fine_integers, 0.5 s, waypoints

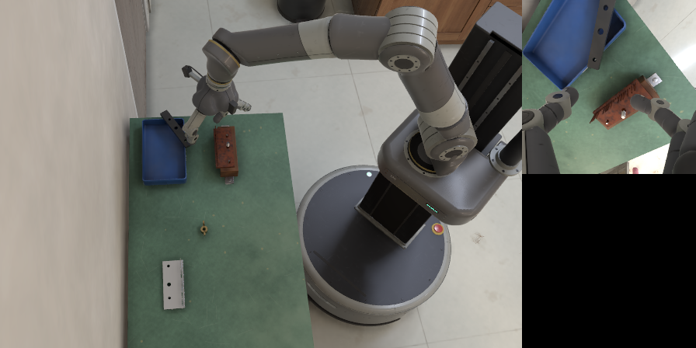R 410 -473 948, 17 -4 -98, -99 -2 -17, 71, tips 0 -55 176, 30 125 157, 0 39 168, -30 125 157. Base. Camera 962 74 2207, -39 -25 -89, -67 74 8
40994,-47254,94831,-21739,21302,-2344,7077,0,-5498,17606,3034,12474,15700,0,3909,16805,-3034,12484,15688,0,0,0

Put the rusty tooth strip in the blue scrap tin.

39582,-43081,95829,-14109,27881,-266,5519,0,-4343,17118,3034,12439,15756,0,3513,16525,-3034,12418,15733,17,0,9
